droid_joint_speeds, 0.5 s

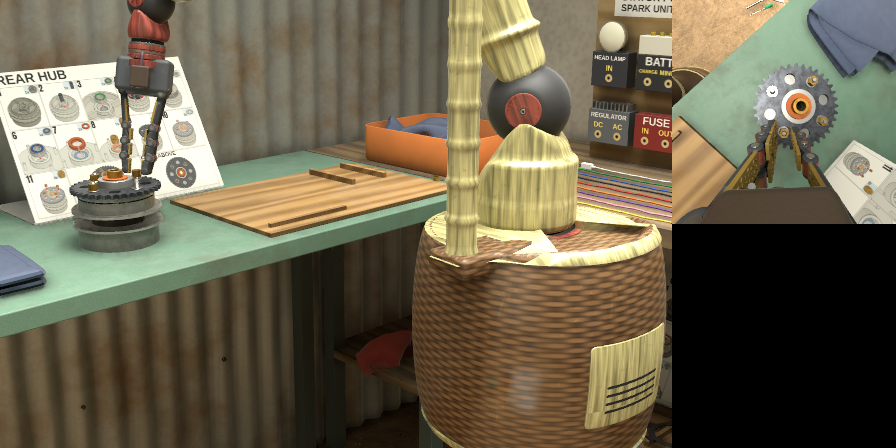R joints -36 21 25 75 16 57 -117, 530 443 968, -10 21 -97, 58 80 12, 21. Torso joints 152. Base. Camera -975 1071 1306, 79 -55 -27, -57 -82 -1

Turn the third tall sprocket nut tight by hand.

[0.00, -0.02, 0.03, -0.01, -0.01, -0.01, -0.67, 0.91, 0.000, 0.000, 0.000, 0.000]
